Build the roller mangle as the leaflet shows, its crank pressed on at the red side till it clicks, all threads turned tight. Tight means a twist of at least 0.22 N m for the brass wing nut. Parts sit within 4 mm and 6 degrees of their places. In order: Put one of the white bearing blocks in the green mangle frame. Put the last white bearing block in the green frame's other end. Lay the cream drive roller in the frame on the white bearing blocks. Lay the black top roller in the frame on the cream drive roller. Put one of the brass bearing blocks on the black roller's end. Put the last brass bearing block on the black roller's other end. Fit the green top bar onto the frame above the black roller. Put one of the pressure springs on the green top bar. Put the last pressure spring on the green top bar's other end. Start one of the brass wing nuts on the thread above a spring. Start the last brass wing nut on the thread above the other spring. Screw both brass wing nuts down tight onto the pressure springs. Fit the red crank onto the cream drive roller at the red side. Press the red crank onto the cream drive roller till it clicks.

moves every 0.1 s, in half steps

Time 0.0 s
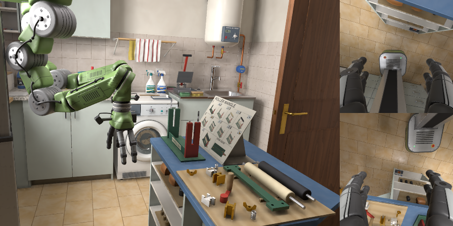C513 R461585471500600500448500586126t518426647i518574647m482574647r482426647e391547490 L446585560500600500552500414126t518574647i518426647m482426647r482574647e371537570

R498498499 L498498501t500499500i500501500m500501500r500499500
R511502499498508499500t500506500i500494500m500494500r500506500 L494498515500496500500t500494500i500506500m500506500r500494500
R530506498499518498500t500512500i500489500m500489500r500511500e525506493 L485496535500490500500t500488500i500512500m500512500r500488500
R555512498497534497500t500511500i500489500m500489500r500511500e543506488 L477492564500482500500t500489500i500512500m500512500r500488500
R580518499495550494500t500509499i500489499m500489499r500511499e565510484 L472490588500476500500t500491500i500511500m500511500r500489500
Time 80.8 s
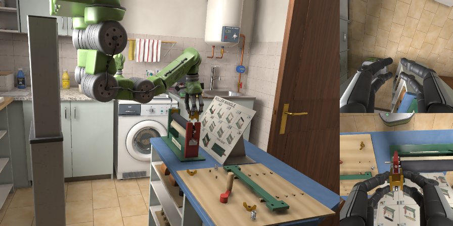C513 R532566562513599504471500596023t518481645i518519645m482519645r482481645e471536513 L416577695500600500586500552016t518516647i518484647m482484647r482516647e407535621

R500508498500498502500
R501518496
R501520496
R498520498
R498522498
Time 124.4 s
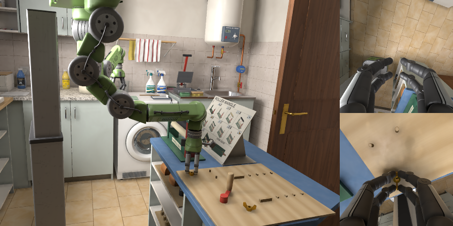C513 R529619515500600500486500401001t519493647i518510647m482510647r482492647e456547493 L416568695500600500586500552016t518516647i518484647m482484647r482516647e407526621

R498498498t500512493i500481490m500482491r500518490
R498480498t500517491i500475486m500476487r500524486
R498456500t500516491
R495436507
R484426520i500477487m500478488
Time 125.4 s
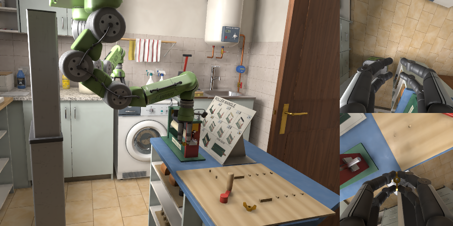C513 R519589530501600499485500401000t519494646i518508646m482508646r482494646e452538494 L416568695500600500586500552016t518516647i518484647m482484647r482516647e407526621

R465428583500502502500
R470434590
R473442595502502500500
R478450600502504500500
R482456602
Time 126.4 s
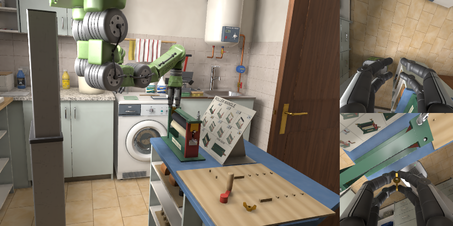C513 R508563586500600498481498402000t519494646i518508646m482508646r482494646e468522525 L416568695500600500586500552016t518516647i518484647m482484647r482516647e407526621

R495472609502502500500
R493472608
R493472608504502499500
R494472603504502499500
R494474592
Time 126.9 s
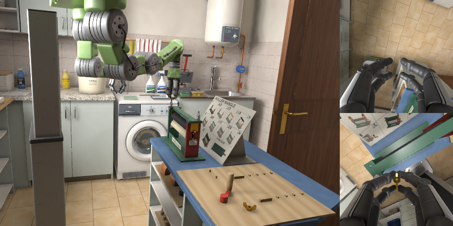C513 R507556617499600498479498402000t519494646i518508646m482508646r482494646e474510550 L416568695500600500586500552016t518516647i518484647m482484647r482516647e407526621

R495480576
R498488559504502499500
R500502536
R499516518
R501522506
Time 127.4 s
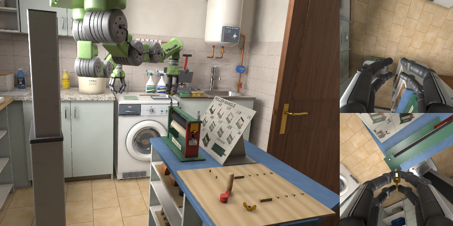C513 R506555632499600499478499402000t519494646i518508646m482508646r482494646e475500562 L416568695500600500586500552016t518516647i518484647m482484647r482516647e407526621

R502518498
R501510496
hold
Rr500522488
hold
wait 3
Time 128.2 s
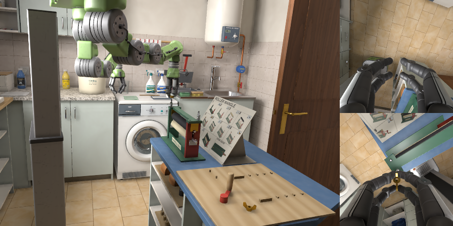C513 R506557633500600500478500402000t519494646i518508646m482508646r482494646e475501562 L416568695500600500586500552016t518516647i518484647m482484647r482516647e407526621

R497498491
hold
hold
hold
R497506493
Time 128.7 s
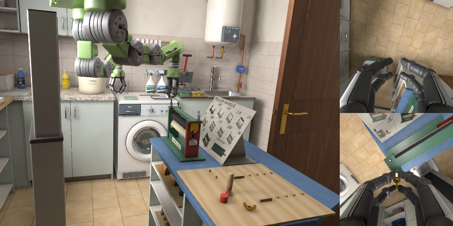C513 R506558632500600500478500402000t519494646i518508646m482508646r482494646e475502561 L416568695500600500586500552016t518516647i518484647m482484647r482516647e407526621

R497518493500500498500
R499522494
R499520494500508500500
R499512494500548500500
R499502494500592498500
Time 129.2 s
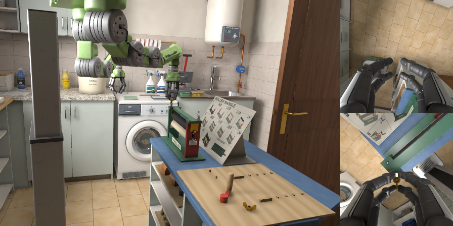C513 R506563632500600499455500411000t519494646i518508646m482508646r482494646e475505561 L416568695500600500586500552016t518516647i518484647m482484647r482516647e407526621

R499498494500612498500
R499498494500606500500t500512494i500482491m500483491r500517491
R499498494500566500500t500504498i500494497m500494497r500506497
R497496493500524500500t500500499i500501500m500501500r500499500
Rt500499500i500501500m500501500
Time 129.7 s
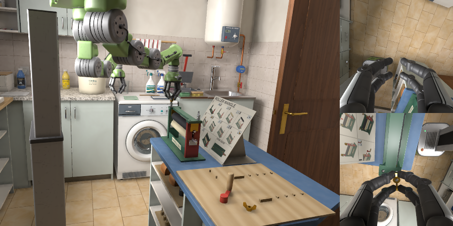C513 R506563632500600499411500454002t518492646i518509646m482510646r482492646e475507561 L416568695500600500586500552016t518516647i518484647m482484647r482516647e407526621

Rt500499500i500502500m500501500r500498500
Rt500499500i500503500m500502500r500498500
Rt500495500i500506500m500506500r500494500
Rt500493499r500493500
Rt500494500m500504500
Rt500497500r500497500
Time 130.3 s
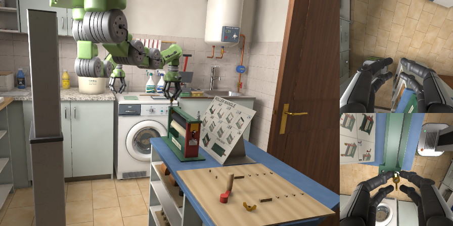C513 R506563632500600499411500454015t518485646i518515646m482515646r482485646e475507561 L416568695500600500586500552016t518516647i518484647m482484647r482516647e407526621

hold
hold
R499478496
R499458494
R499456484
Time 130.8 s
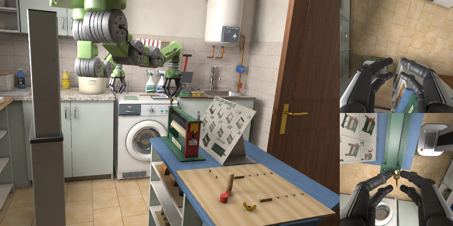C513 R506557632500600499411500454016t518484646i518515646m482516646r482484646e475505561 L416568695500600500586500552016t518516647i518484647m482484647r482516647e407526621

R500468467500498500500
R504482442500494500500
R507496416500492500500
R511502392500492500500
R513504380498490502500
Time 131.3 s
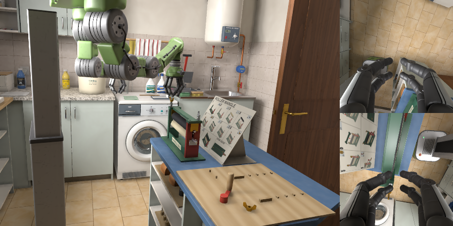C513 R508554611501600501414501449016t518484646i518516646m482516646r482484646e474515548 L416568695500600500586500552016t518516647i518484647m482484647r482516647e407526621

R516508375498488502500
R520512378498488502500
R523516380496488501500
R529518381496488499500
R535522382498490500500
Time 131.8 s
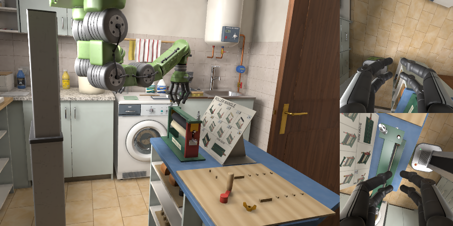C513 R515558579501600501420501440016t518484646i518516646m482516646r482484646e470522524 L416568695500600500586500552016t518516647i518484647m482484647r482516647e407526621

R539526383498490502500
R543530386498488502500
R546534388498488500500
R548536393498488500500
R548536393498488500500
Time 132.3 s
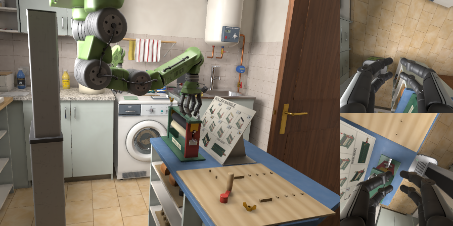C513 R528567549500600501427501431016t518484646i518516646m482516646r482484646e468528507 L416568695500600500586500552016t518516647i518484647m482484647r482516647e407526621

R550536393498490500500e499502461 Le500502500
R550536393498490500500
R549536395498490500500
R548538393498490500500
R550534393498488498500
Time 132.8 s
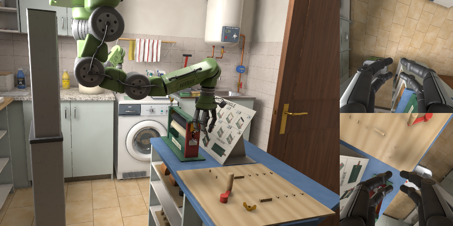C513 R541577520500600500435500424016t518484646i518516646m482516646r482484646e469530498 L416568695500600500586500552016t518516647i518484647m482484647r482516647e407526621

R550536393498488498500
R549534395498490498500
R549534395500490500500
R549534395500490500500
R549536395498488498500
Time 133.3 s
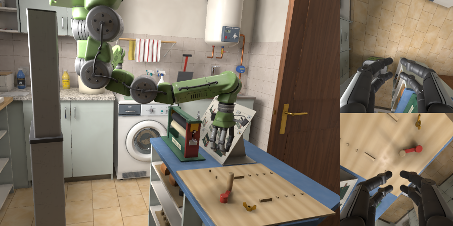C513 R555587492499600500443500418016t518484646i518516646m482516646r482484646e478531491 L416568695500600500586500552016t518516647i518484647m482484647r482516647e407526621

R551536395498488498500
R552534393498490498500
R549532395498490498500
R547534399498490498500
R542532410498490498500
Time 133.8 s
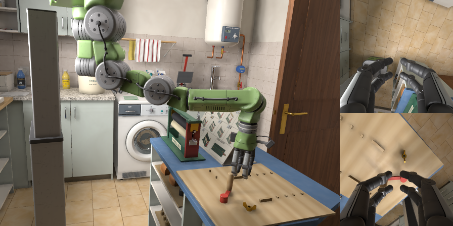C513 R569597464499600500452500413016t518484646i518516646m482516646r482484646e492530480 L416568695500600500586500552016t518516647i518484647m482484647r482516647e407526621

R538530424500492498500
R526534448500494498500
R515538470
R506534489
R500524498
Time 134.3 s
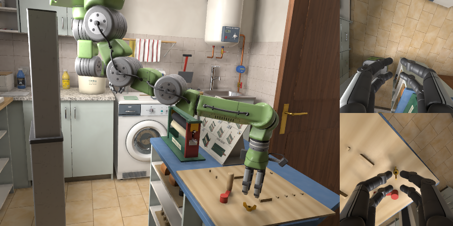C513 R574607453499600500455500411016t518484646i518516646m482516646r482484646e501528473 L416568695500600500586500552016t518516647i518484647m482484647r482516647e407526621

R498512502
hold
hold
hold
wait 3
R500500502
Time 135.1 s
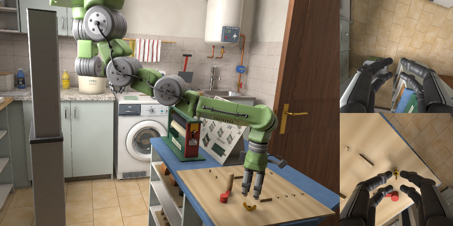C513 R574608454500600500455500411016t518484646i518516646m482516646r482484646e501528473 L416568695500600500586500552016t518516647i518484647m482484647r482516647e407526621

hold
R498498502
hold
hold
R498516500
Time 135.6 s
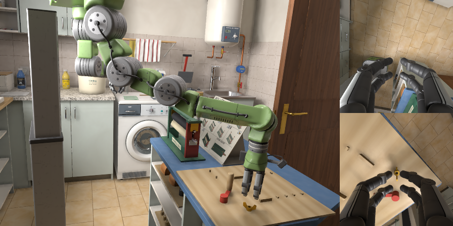C513 R574608454500600500455500411016t518484646i518516646m482516646r482484646e501528473 L416568695500600500586500552016t518516647i518484647m482484647r482516647e407526621

R496532499500498500500
R496540501
R498538500t500502500i500498500m500498500r500502500
R498530500t500505500i500496500m500496500r500505500
R498520500
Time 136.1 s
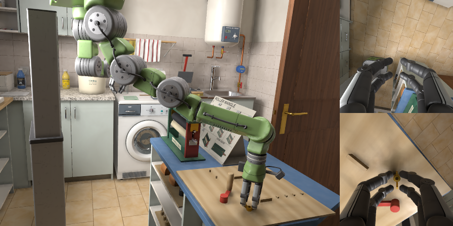C513 R574618454500600500455500410011t518487646i518513646m482513646r482487646e503530473 L416568695500600500586500552016t518516647i518484647m482484647r482516647e407526621

R498510500t500505500i500496500m500496500r500505500
Rt500504500i500496500m500496500r500505500
Rt500504500i500496500m500496500r500505500
Rt500504500i500496500m500496500r500505500
Rt500502500i500501500m500501500r500502500
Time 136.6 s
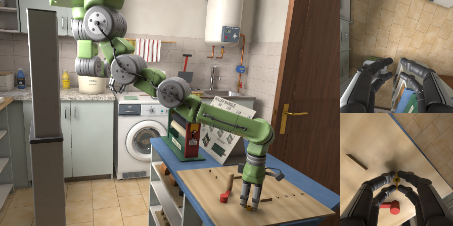C513 R574619454500600500455500410002t518492647i518510647m482510647r482492647e504530473 L416568695500600500586500552016t518516647i518484647m482484647r482516647e407526621

Rt500505497i500491496m500492496r500509496
R498496500t500511494i500482491m500482491r500517491 L501500496500498500500t500499500
R496476499t500516491i500475486m500475486r500523486 L517500487500484500500
R496454501t500515492i500477488m500477488r500522487 L533502473500466500500
R494436509500496500500 L552504460500448500500
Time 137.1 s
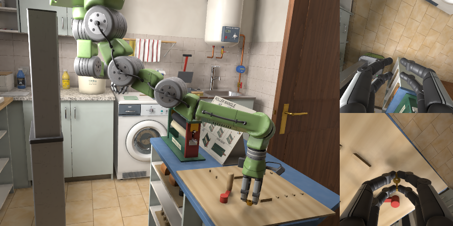C513 R574612455500600500456500410000t518494646i518508646m482508645r482494646e502530473 L422568691500600500575500566015t518515647i518484647m482484647r482516647e408528619

R490428523500492500500 L563504452500436500500
R484432546500484500500 L570506450500432498500
R476442567500478502500 L570506450500430498500
R470446586502472502500 L570504450498430500500
R466448600502466502500 L570504450498430500500
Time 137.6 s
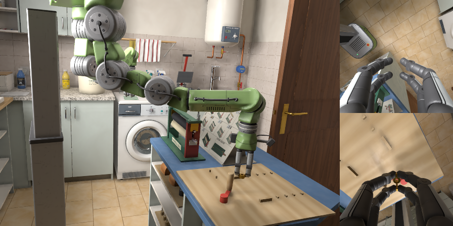C513 R568595471501600500474500403000t518494646i518508646m482508645r482494646e492530481 L441570677499600501519499598015t518515647i518484647m482484647r482516647e414534611

R463450605502464502500 L570502450498430498500
R463450605502464502500 L568498449498430498500
R463450603502464502500 L568492449498430498500
R463452603502466502500 L568490449498430500500
R463452605502466502500 L570486450500430500500
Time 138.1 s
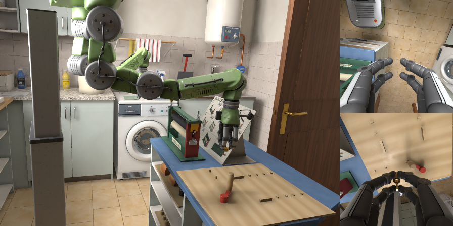C513 R558582500500600500507500400000t518494646i518508646m482508645r482494646e482528492 L461568663499600500454499589015t518515647i518484647m482484647r482516647e419534605

R465450605502464502500 L568484449500430498500
R465450605502464502500 L568480451498430498500
R463450603502464502500 L568476451498430498500
R463450603502464500500 L566474451500430498500
R463450603502464500500 L564472450500430498500
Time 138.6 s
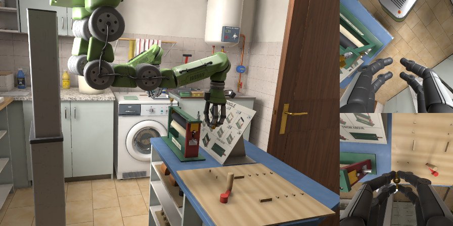C513 R549568529500600500540500408000t518494646i518508646m482508645r482494646e478521501 L480563650500600501409499541015t518515647i518484647m482484647r482516647e426529601

R463450603502466502500 L566468451498430498500
R464450601502466502500 L566466451498430498500
R466452598502466500500 L566466451498430500500
R468456590502470500500 L565468453500432500500
R473464572502476500500 L556470457500438498500
